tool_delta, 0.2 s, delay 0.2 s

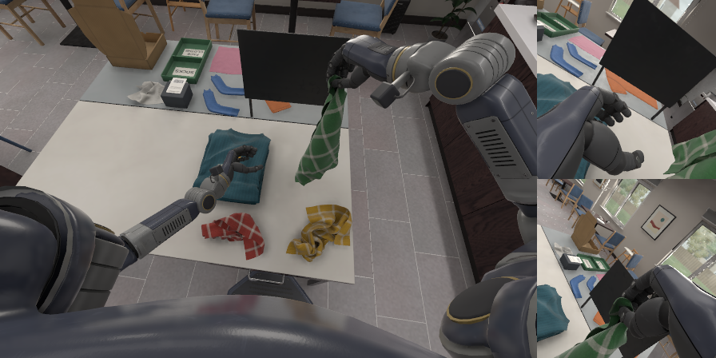R 147 333 416, -24 91 35, -50 -42 75, 0, tips 15 46 121, 21 57 125, 4 57 124, -13 53 122, -28 55 109. L -42 641 417, 89 34 32, 34 1 -94, 52, tips 15 -13 124, 21 -80 126, 4 -80 125, -12 -81 122, -28 -83 110. Base. Head 8 62. Camera 1681, 0 88 47, 100 0 0

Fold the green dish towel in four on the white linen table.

R500499499t503510495i499490496m500498499r500500500l500500500 L480549561501509500501t500500500i500500500m500501500r500500500l500501500 B500500500
